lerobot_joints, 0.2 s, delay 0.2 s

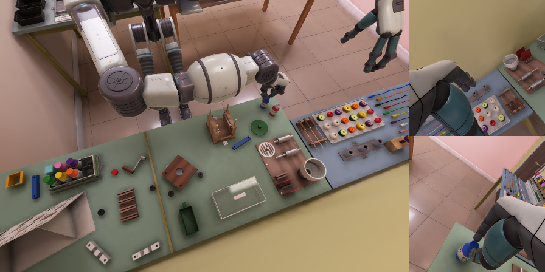R joints 121 -8 -93 87 83 -51 4, 534 441 89, 1 -1 -100, -4 100 -1, 5, tips 20 41 153, 23 78 155, 8 54 93. L joints 100 100 -47 103 94 -69 6, 597 658 326, 0 0 -100, -100 0 0, 119, tips 22 14 152, 30 -130 154, 6 -130 154. Torso joints 295. Base. Camera 957 14 767, -41 12 -91, 27 96 0
{"right_j1.pos": 120.6, "right_j2.pos": -7.6, "right_j3.pos": -92.8, "right_j4.pos": 87.3, "right_j5.pos": 82.8, "right_j6.pos": -51.4, "right_j7.pos": 3.7, "right_grip.pos": 4, "right_thumb_x.pos": 20.0, "right_thumb_y.pos": 40.8, "right_thumb_z.pos": 152.8, "right_index_x.pos": 23.3, "right_index_y.pos": 77.6, "right_index_z.pos": 155.3, "right_middle_x.pos": 8.4, "right_middle_y.pos": 54.3, "right_middle_z.pos": 93.4, "left_j1.pos": 99.7, "left_j2.pos": 99.5, "left_j3.pos": -47.0, "left_j4.pos": 102.5, "left_j5.pos": 94.4, "left_j6.pos": -69.4, "left_j7.pos": 5.9, "left_grip.pos": 100, "left_thumb_x.pos": 21.6, "left_thumb_y.pos": 13.6, "left_thumb_z.pos": 151.9, "left_index_x.pos": 29.9, "left_index_y.pos": -129.6, "left_index_z.pos": 153.6, "left_middle_x.pos": 5.8, "left_middle_y.pos": -130.1, "left_middle_z.pos": 154.5, "t1.pos": 294.7, "forward.pos": 0.0, "left.pos": 0.0, "turn_left.pos": 0.0}

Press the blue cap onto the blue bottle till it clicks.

{"right_j1.pos": 120.8, "right_j2.pos": -7.3, "right_j3.pos": -92.1, "right_j4.pos": 87.9, "right_j5.pos": 82.9, "right_j6.pos": -52.0, "right_j7.pos": 3.8, "right_grip.pos": 12, "right_thumb_x.pos": 22.6, "right_thumb_y.pos": 31.8, "right_thumb_z.pos": 154.0, "right_index_x.pos": 22.3, "right_index_y.pos": 84.3, "right_index_z.pos": 155.1, "right_middle_x.pos": 8.1, "right_middle_y.pos": 54.2, "right_middle_z.pos": 92.9, "left_j1.pos": 99.8, "left_j2.pos": 99.6, "left_j3.pos": -46.9, "left_j4.pos": 102.7, "left_j5.pos": 94.4, "left_j6.pos": -69.5, "left_j7.pos": 6.0, "left_grip.pos": 100, "left_thumb_x.pos": 21.6, "left_thumb_y.pos": 13.6, "left_thumb_z.pos": 151.9, "left_index_x.pos": 29.9, "left_index_y.pos": -129.6, "left_index_z.pos": 153.6, "left_middle_x.pos": 5.8, "left_middle_y.pos": -130.1, "left_middle_z.pos": 154.5, "t1.pos": 294.4, "forward.pos": 0.0, "left.pos": 0.0, "turn_left.pos": 0.0}
